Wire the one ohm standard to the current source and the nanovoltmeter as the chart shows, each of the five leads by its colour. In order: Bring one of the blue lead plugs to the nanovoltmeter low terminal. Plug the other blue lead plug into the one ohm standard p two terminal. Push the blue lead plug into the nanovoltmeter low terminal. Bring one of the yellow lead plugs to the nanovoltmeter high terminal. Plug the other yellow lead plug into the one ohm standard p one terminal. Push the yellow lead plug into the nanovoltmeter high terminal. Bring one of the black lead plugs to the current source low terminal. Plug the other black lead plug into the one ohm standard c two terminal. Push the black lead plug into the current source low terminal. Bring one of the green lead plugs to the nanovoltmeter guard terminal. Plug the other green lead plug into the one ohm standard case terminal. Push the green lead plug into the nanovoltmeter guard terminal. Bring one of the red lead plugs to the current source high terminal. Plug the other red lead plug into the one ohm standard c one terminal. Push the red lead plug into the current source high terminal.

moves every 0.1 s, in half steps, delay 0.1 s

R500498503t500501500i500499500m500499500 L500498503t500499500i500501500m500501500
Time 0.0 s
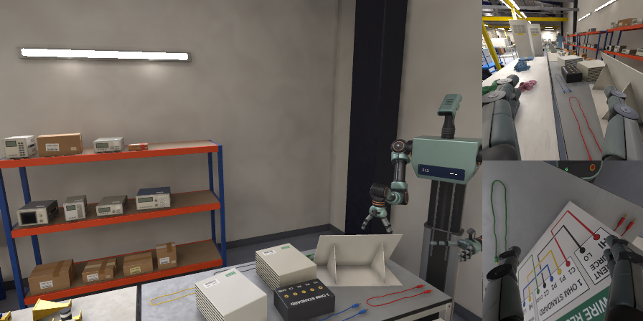C511 R684676620500600500567500425126t500425646i512574647m488574647e740644670 L726664544401507488488508599126t500575645i512426647m488426647e843654604

R499498507498500503500t500509500i500491500m500491500 L503498500501502496500t500491500i500509500m500509500
R497496513495500506500t500512500i500488500m500488500 L509496495501502488500t500488500i500512500m500512500
R495494519493500509500t500511500i500489500m500489500 L517494488502504481500t500489500i500511500m500511500
R495494526489500511500t500508499i500490499m500490499 L521496483505504474500t500492500i500511500m500511500
R491494531487500513500t500507500i500489500m500489500 L523496477507500468500t500493500i500511500m500511500
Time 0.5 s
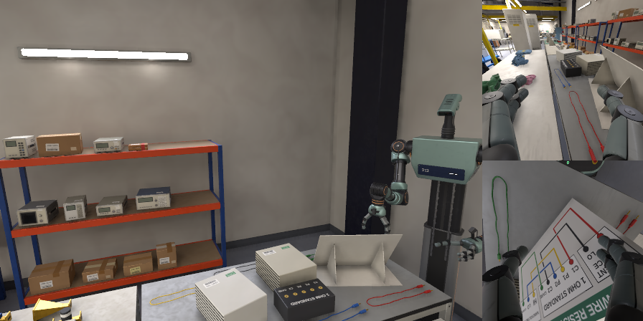C511 R683675622495600496566500425106t500437646i512561647m488561647e741646673 L728664542402518490491507599107t500563646i512439647m488439647e845653601

R490494533486500515500t500506500i500489500m500489500 L525496474507496462500t500494500i500511500m500511500
R488494531486500515500t500506500i500488500m500488500 L529496472509490456500t500494500i500511500m500511500
R490496533489500514500t500507500i500489500m500489500 L535496469511484453500t500494500i500511500m500511500
R487494536490500513500t500508500i500489500m500489500 L541496463512474451500t500493500i500511500m500511500
R481492544493500509500t500508500i500488500m500488500 L550492458512466449500t500492500i500511500m500511500
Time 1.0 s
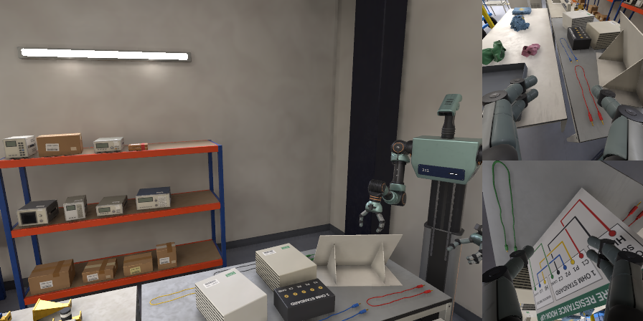C511 R680674630482597484566500425080t500447646i512544647m488544647e745651685 L737664533417553486485503599081t500553646i512455647m488455647e847650591

R475484552496500505500t500509500i500488500m500488500 L560488453514460450500t500491500i500512500m500512500
R471476554498500503500t500509500i500488500m500488500 L566486450512454451500t500491500i500512500m500512500
R471468551499500504500t500509500i500488500m500488500 L573486448510450457500t500491500i500512500m500512500
R470460545499500507500t500511500i500488500m500488500 L581484441509448462500t500491500i500513500m500513500
R474454540498500506500t500512500i500494500m500494500 L587486436508450471500t500489500i500506500m500506500
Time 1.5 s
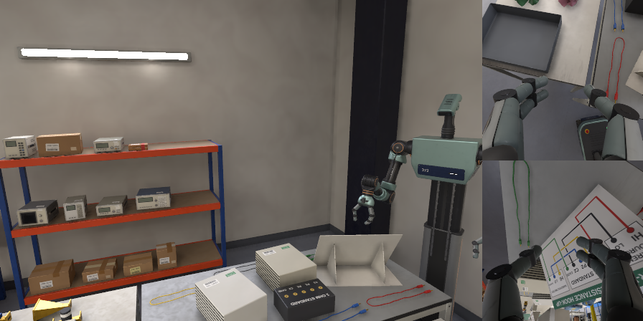C511 R672668643476595481566502425050t500460646i512527647m488527647e736652702 L755662519457584467447506585051t500541646i512472647m488472647e840647582

R476452537497500508500t500512500i500495500m500495500 L591486434508454481500t500488500i500506500m500506500
R476450537497500508500t500513500 L594484434505460491500t500487500
R476448537498500506500t500504499i500495499m500495499 L597482434503462500500t500498499i500503499m500503499
R477446536498500506500t500511496i500490497m500490497 L597482436502464507500t500492497i500508498m500508498
R476446534498500506500t500504499i500497499m500497499 L600478436501464508500t500495500i500501500m500501500
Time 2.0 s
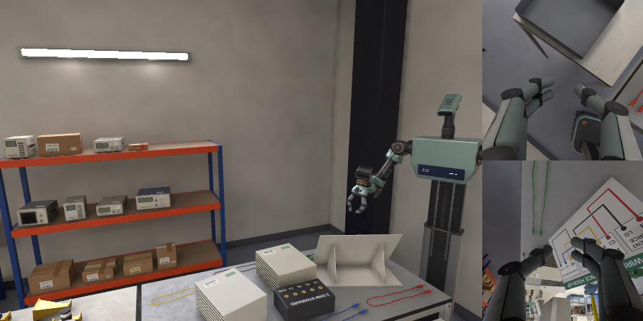C511 R665655652471593479566504425027t500476645i512519646m488519646e721645718 L781658501481590460419508558030t500527646i512480647m488480647e850636568

R474448533498500506500t500510498i500495499m500495499 L599480438501464506500t500493499i500504499m500504499
R474448533498500506500t500499502i500505502m500505502 L595480440501464506500t500489497i500507498m500507498
R478454531498500506500i500505501m500505501 L583482445501466506500t500499500i500499500m500499500
R482462527499500504500 L567484456500472503500i500496501m500496501
R489476517500500503500 L544490473500484503500
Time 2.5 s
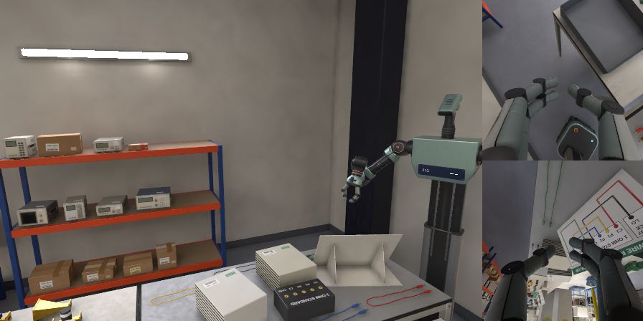C511 R658642660465591478566507425021t500480645i512519646m488519646e708631734 L805654484489589456404503529015t500517644i512485645m488485645e873615558

Rt500499500 L519494489i500496501m500496501
R500498503 L504498501500498500500
L500498503
hold
hold
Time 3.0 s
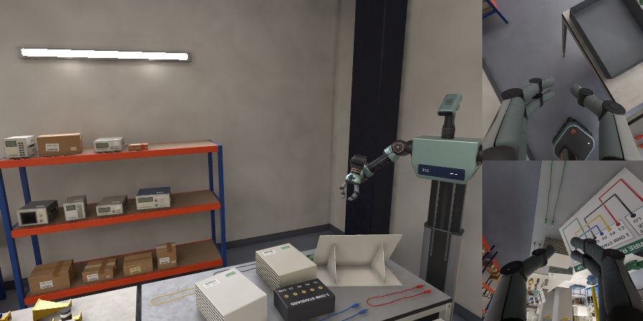C511 R657640661464591478566507425024t500479645i512520646m488520646e705627737 L809653481491589456403502524023t500520645i512480647m488480647e876610557

hold
R502498507 L504496505
L504496505
L504496505
R502498504
hold
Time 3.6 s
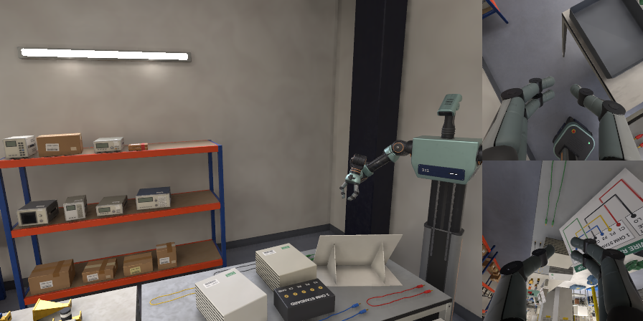C511 R657640662464591478566508425024t500479645i512520646m488520646e705626738 L809653482491589456403502524023t500520645i512480647m488480647e877609557

hold
B501500495
B503501486
L500498503 B506502476
B509503466
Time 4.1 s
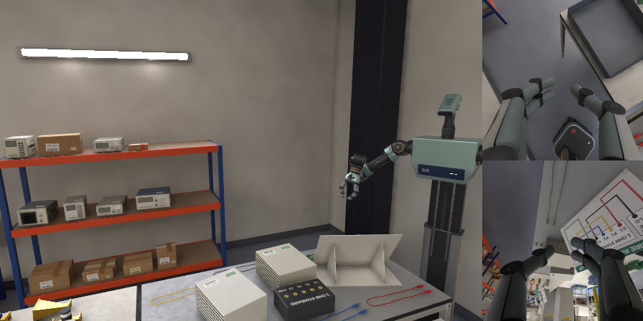C511 R657639665464591478565508424024t500479645i512520646m488520646e706626740 L806653482490589456403502526023t500520645i512480647m488480647e875609555

B512503456
B513503447
B515504439
B517504433
B519504427
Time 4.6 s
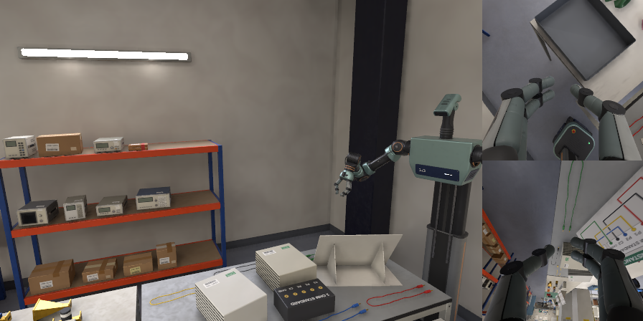C511 R653640685461591485551508414024t500479645i512520646m488520646e715626752 L769653480483589458409502542023t500520645i512480647m488480647e849609541

B520504422
B519505422
B520505419
B520505421
B520505422
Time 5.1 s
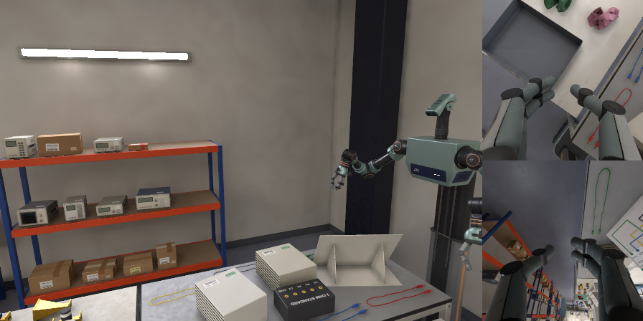C511 R656640721458591497524507403024t500479645i512520646m488520646e735626768 L708653492472589465425502566023t500520645i512480647m488480647e803609527

B519504424
B517504431
B516504435
B514504444
B513503451
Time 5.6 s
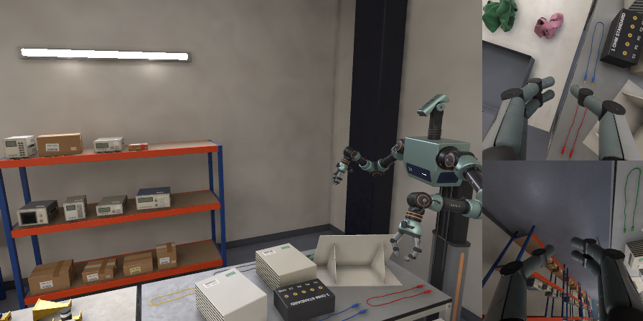C511 R669640753459591508497507400024t500479645i512520646m488520646e757626777 L656653518463589474446502584023t500520645i512480647m488480647e757609526

B510503460
B507502470
B505501481
B502500491
hold
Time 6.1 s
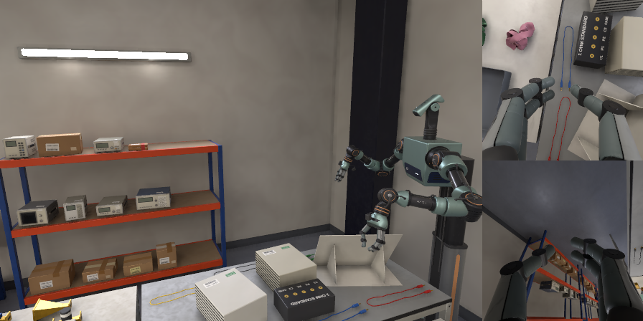C511 R678640768460591514483507402024t500479645i512520646m488520646e768626779 L633653537460589479458502591023t500520645i512480647m488480647e735609531

hold
hold
hold
hold
hold
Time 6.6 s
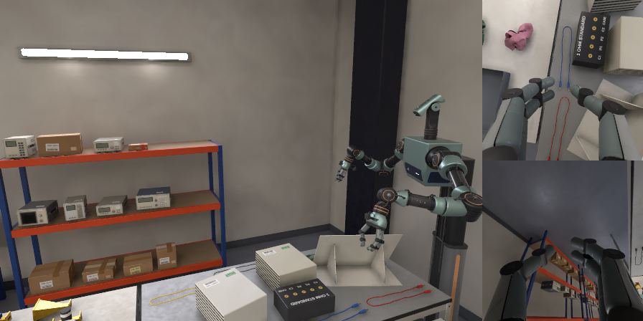C511 R679639768460591514483508402024t500479645i512520646m488520646e769626779 L634653537460589479458502591023t500520645i512480647m488480647e734609531

hold
hold
hold
R504504501 L504504499
R502516501e497520497 L502516500e499522502
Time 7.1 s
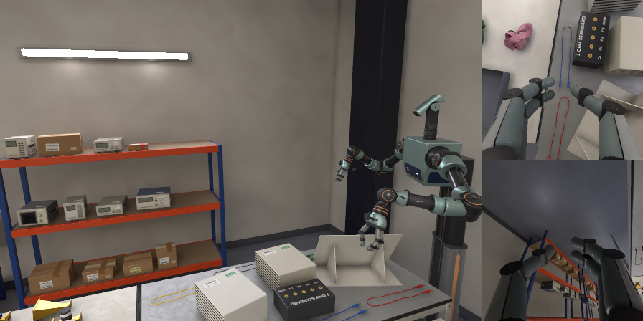C511 R679640768460591514483507402024t500479645i512520646m488520646e769626779 L633653537460589479458502591023t500520645i512480647m488480647e734609531

R502532501e495538497 L502530501e499538502
R502544500e497548497 L502544501e499550502
R502550500e503548495 L502550500e499552504
R502548501e501546496 L502548500e499550504
R504540501e498544499 L504538501e499544502
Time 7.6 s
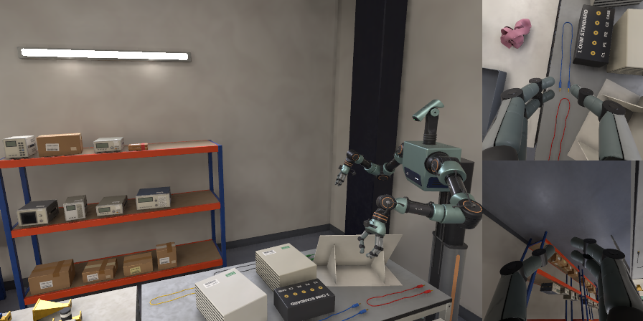C511 R679649768460591514483507402024t500479645i512520646m488520646e769635779 L633662537460589479458502591023t500520645i512480647m488480647e734618532

R504540501e498544499 L504538501e499546502
R502540501e498544499 L504540501e499546502
R502538501e497544497 L502540500e499544502
R502538500e497544497 L502538500e499544502
R502538500e498542499 L502536501e499544502
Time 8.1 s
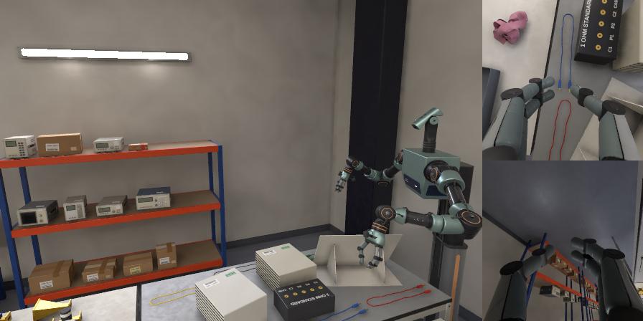C511 R679661768460591514483508402024t500479645i512520646m488520646e769646778 L633674537460589479458502591023t500520645i512480647m488480647e734630532

R502538501e498542499 L504538501e499544502
R504532501e496540501 L504532499e498540500
R504520501e492532502 L502518500e498528499
hold
hold
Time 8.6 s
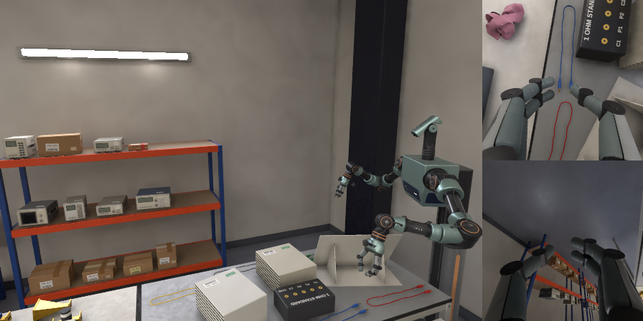C511 R679670768461591514483508402024t500479645i512520646m488520646e769656779 L633683537460589479458502591023t500520645i512480647m488480647e734639531

hold
hold
hold
L498504492509498479500
L493512487521498458500
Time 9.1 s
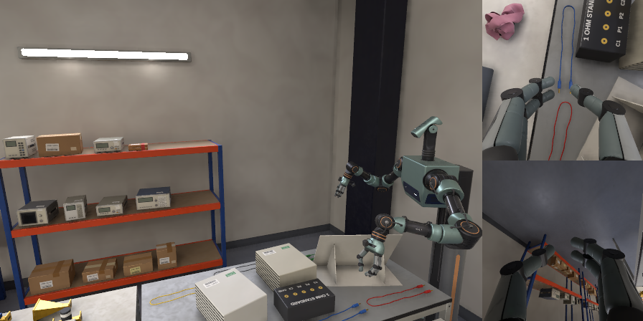C511 R679670768460591514483508402024t500479645i512520646m488520646e768656779 L633683537460589479458502591023t500520645i512480647m488480647e734639531

L490524494525500451500
L494536499524502455500
L501564504518502465500
L507582504509502479500
L509558502502500491500
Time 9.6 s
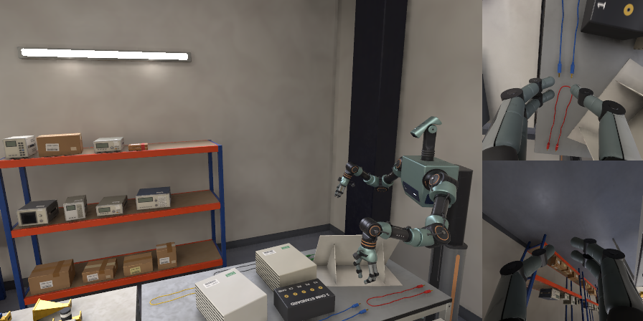C511 R678670768461591514483507402024t500479645i512520646m488520646e769656779 L632693536496600499459499591023t500520645i512480647m488480647e712649549

L506522501499500496500
hold
hold
hold
hold
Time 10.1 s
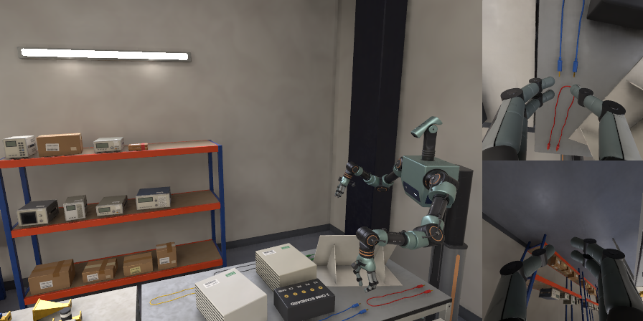C511 R679670768460591514483508402024t500479645i512520646m488520646e769656779 L633701536501600500459500591023t500520645i512480647m488480647e710651553

L501498498
L500498498
hold
hold
hold
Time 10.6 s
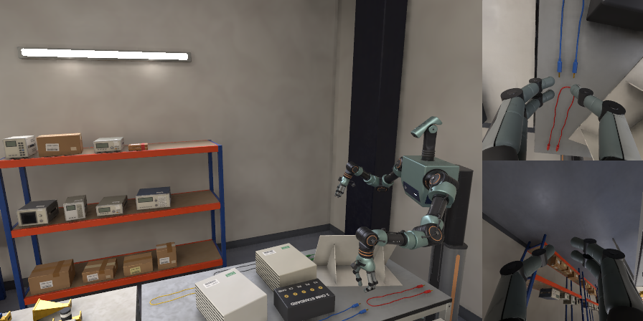C511 R679670768460591514483507402024t500479645i512520646m488520646e769656779 L632701536501600500459500591023t500520645i512480647m488480647e710650553

L503514495
L502534491500500502500
L502554489
R502498500 L499566488
L500570492
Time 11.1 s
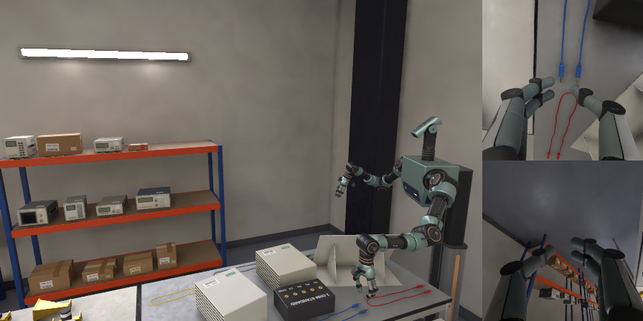C511 R679670768460591514483507402024t500479645i512520646m488520646e769656779 L632709534500600500459500591023t500520645i512480647m488480647e710651554

L501572496
L501558498
L502544500
L502532500
L502524501
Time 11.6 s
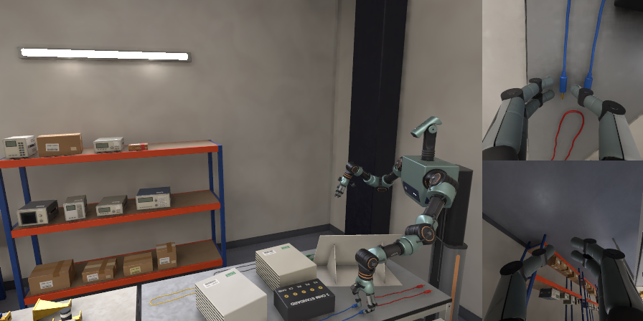C511 R679670768460591514483507402024t500479645i512520646m488520646e768656779 L632726533500600500459500591023t500520645i512480647m488480647e706652559

L502514500
L502510500
L502504501
hold
hold
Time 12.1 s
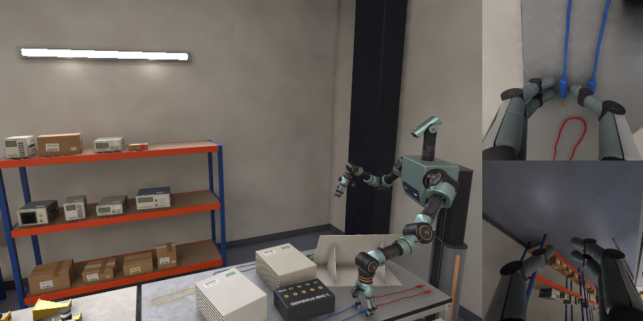C511 R679670768460591514483507402024t500479645i512520646m488520646e768656779 L632729533500600500459500591023t500520645i512480646m488480646e704652561

Lt500497500i500504500m500504500
L504502501t500496500
Li500505500m500504500
Lt500496500i500505500m500504500
Lt500496500m500504500
Li500504500m500504500
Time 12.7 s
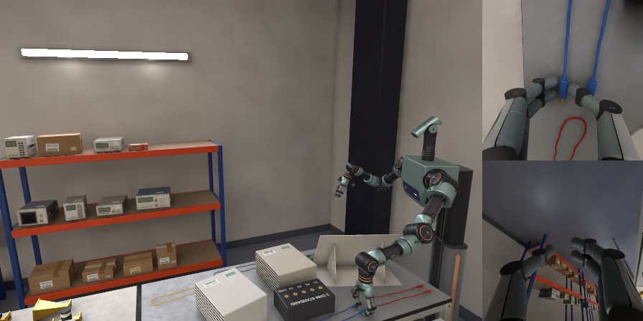C511 R679670768460591514483507402024t500479645i512520646m488520646e768657779 L632729533500600500459500591014t500516645i512485646m488484646e704652561

Lt500496500i500504500m500504500
Lt500499500i500504500m500504500
L504502501t500497499i500503499m500502499
Lt500487494i500510496m500509496
Lt500478488i500516492m500516492
Lt500476486i500518491m500518491
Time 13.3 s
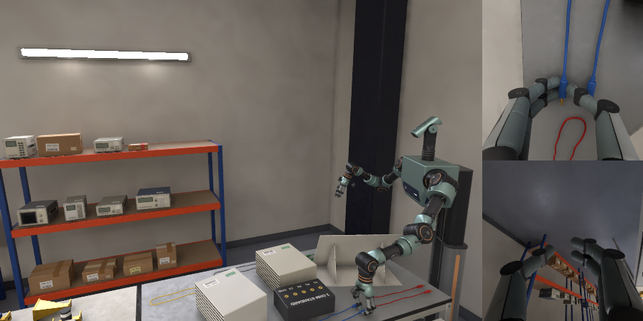C511 R679670768460591514483507402024t500479645i512520646m488520646e768657779 L632729533500600500459500591008t500513645i512488646m488488646e704652561

Lm500518492
Lt500477488i500518492
hold
Lt500478489
hold
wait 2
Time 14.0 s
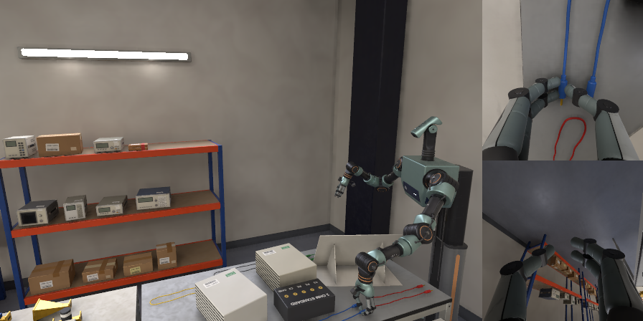C511 R679670768460591514483507402024t500479645i512520646m488520646e768656779 L632729533500600500459500591006t500511644i512489646m488488646e704652561

L504494501
L504484501
L504466499
L504454499
L504466499
L502486501
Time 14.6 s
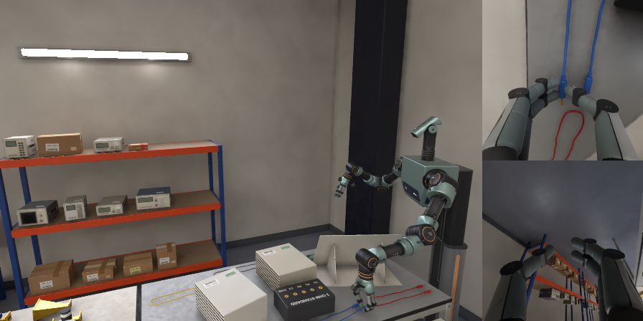C511 R679670768461591514483508402024t500479645i512520646m488520646e768656779 L632723533500600500459500591005t500511644i512489646m488488646e707653559

L502496501
hold
hold
L500482500500502500500
L498464499500504502500i500519491
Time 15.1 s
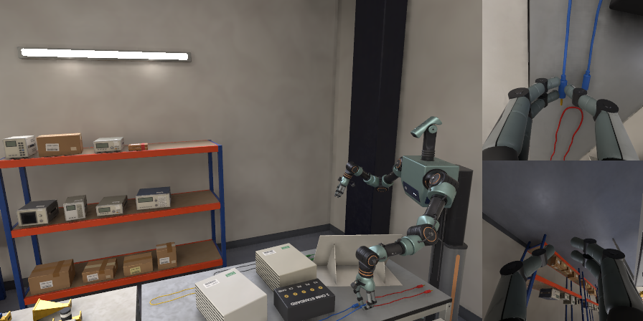C511 R679670768461591514483507402024t500479645i512520646m488520646e768656779 L632722533500600500459500591005t500511644i512489646m488488646e707653558

L497448497501510504500
L499438496501518504500
L498436499501526504500
L498440499499532506500
L496444501498536507500
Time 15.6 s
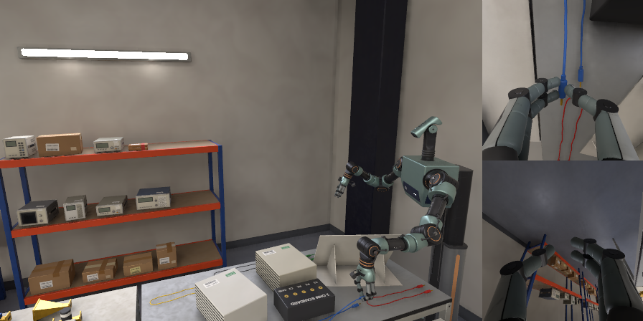C511 R679670768460591514483508402024t500479645i512520646m488520646e769656779 L631709532497600500471499596005t500511644i512489646m488488646e709651554

L498448500498536507500
L496438499498536507500
L493422498496540509500
L493404498495546512500
L493390498493554512500
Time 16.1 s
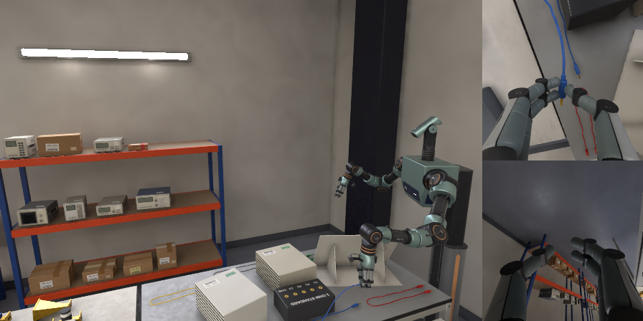C511 R679670768461591514483508402024t500479645i512520646m488520646e768656779 L629693532490600500505501600005t500511644i512489646m488488646e712647549

L493386498491562514500
L494390499489568515500
L494394499486568518500
L494400499486568518500
L496402499484568520500
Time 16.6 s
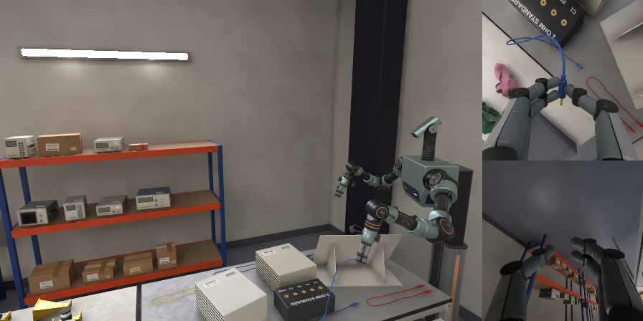C511 R679670768460591514483508402024t500479645i512520646m488520646e768656779 L626664531476597499558515580005t500511644i512489646m488488646e713638541

L498402500480568521500
L498400500479566524500
L497400503477566526500
L499402502478564528500
L499400502476562530500
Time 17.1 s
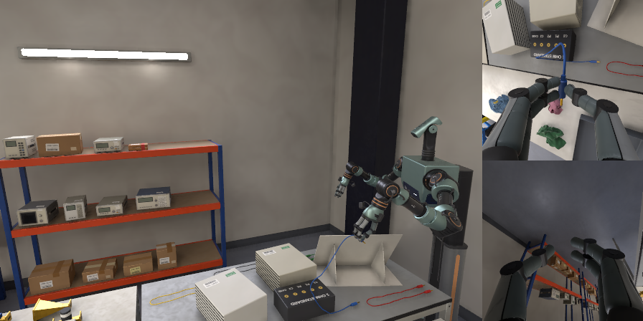C511 R679670768460591514483508402024t500479645i512520646m488520646e768656779 L624637532457590503587541527005t500511644i512489646m488488646e715628535

L500402502475560533500
L501402504473558533500
L502402501472558536500
L503404503472558538500
L503410503472556540500
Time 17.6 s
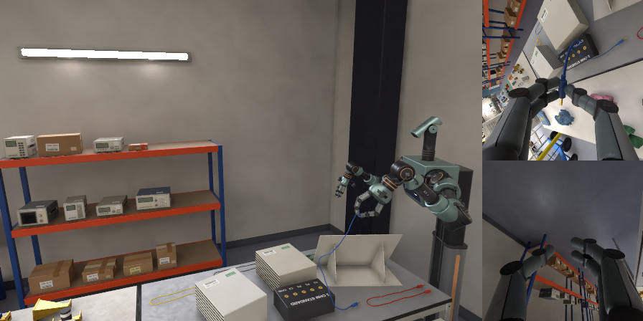C511 R679670768460591514483508402024t500479645i512520646m488520646e768657779 L622610532436576512569564467005t500511644i512489646m488488646e720618530

L503412503473554541500
L503414503471552544500
L503416503470550546500
L503420505470548548500
L505420505471546550500
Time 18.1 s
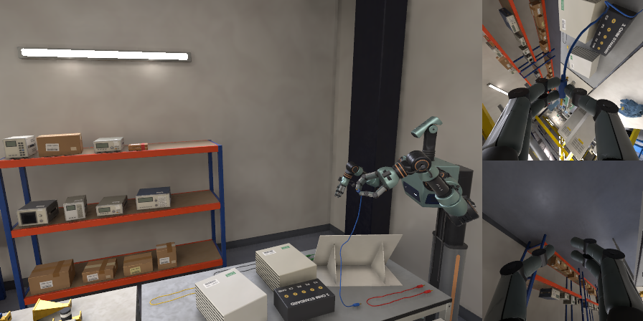C511 R679670768460591514483508402024t500479645i512520646m488520646e768657779 L622587534421554531516566427005t500511644i512489646m488488646e723612527

L506422507471544552500
L506420509471540552500
L504418507475532543500
L501416506481522531500
L501414514484518528500
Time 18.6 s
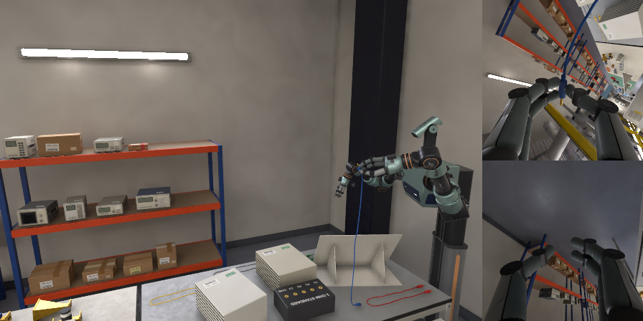C511 R679670768460591514483508402024t500479645i512520646m488520646e768657779 L623565535419528551461540417005t500511644i512489646m488488646e715609532

L505410521484514528500t500479489i500520490m500519491
L510408526483510531500
L513406530484508535500
L514408534487508538500
L513408536487508538500
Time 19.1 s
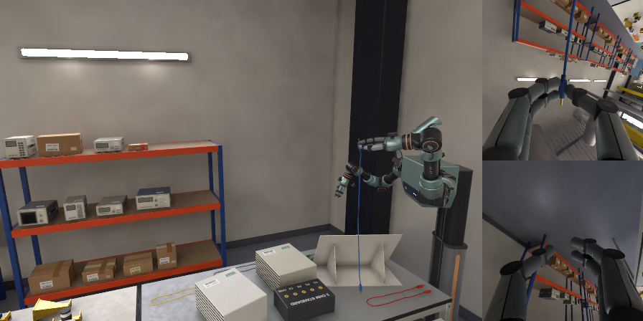C511 R679670768460591514483508402024t500479645i512520646m488520646e768656779 L624541541420514559443513419005t500511644i512489646m488488646e702597541

L511400536491502529500
L511394536496496517500
L515388546498490511500
L517390555500486508500
L519392563502484510500
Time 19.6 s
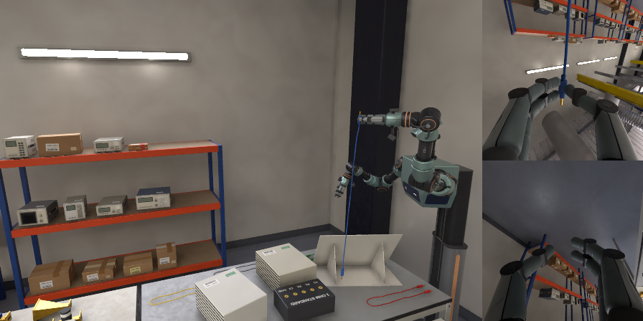C511 R678670768461591514483508402024t500479645i512520646m488520646e768657779 L626514551419501558442493419005t500511644i512489646m488488646e697581552

L521398569502482510500
R493496489497500503500 L521408577502484508500
R479492474491498504500 L520416584504486507500
R463488457487498507500 L519436588503488503500
R450484444486498510500 L518454590501490498500
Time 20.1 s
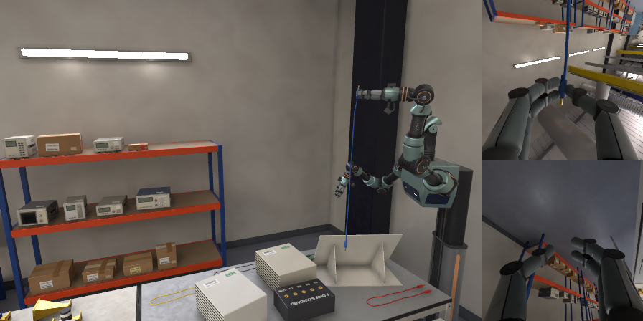C511 R677669766459591511483504401024t500479645i512520646m488520646e766659776 L630488570412493546454491411005t500511644i512489646m488488646e694566568

R443482433482496512500 L518468590501492494500
R443482433482496512500 L521478586502492491500
R445482435484496510500 L522482581501492494500
R445480433482494511500 L521478577501494496500
R445478435481494509500 L516478568501494496500
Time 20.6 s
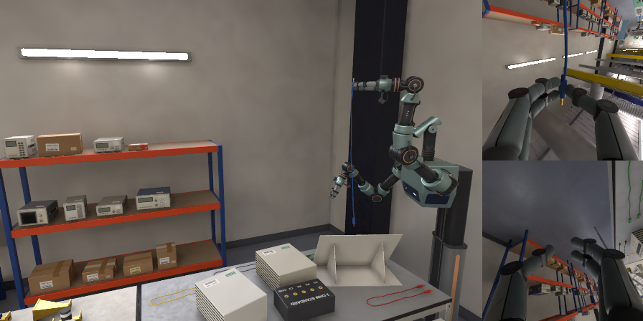C511 R661665749451587496487487402024t500479645i512520646m488520646e747670755 L634480594408498538462494408005t500511644i512489646m488488646e692559585

R445478435483494506500 L514478560501494498500
R447478433484494504500 L512488557501496496500
R446476431484492504500 L511502555502498491500
R449474432484492504500 L510518551502498489500
R451472432484492502500 L510528551502500489500
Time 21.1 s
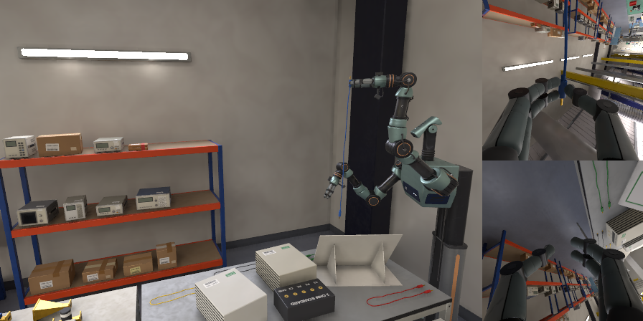C511 R646660730447582479494471404024t500479645i512520646m488520646e731669736 L637477611406502534466497406005t500511644i512489646m488488646e694554598

R457474440487492497500 L509528545500500492500
R468478452494494491500 L508522535500500492500
R483486471 L507512519
R497492488500500498500 L506504507500500498500
hold
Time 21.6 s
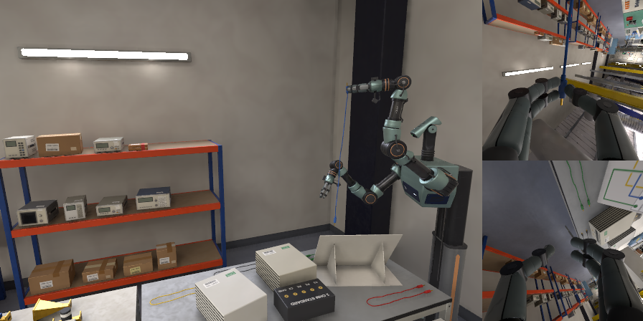C511 R635654716452582469498463407024t500479645i512520646m488520646e720662724 L638484621406509534466500406005t500511644i512489646m488488646e692557605

hold
hold
hold
R500500500
Lt500480490
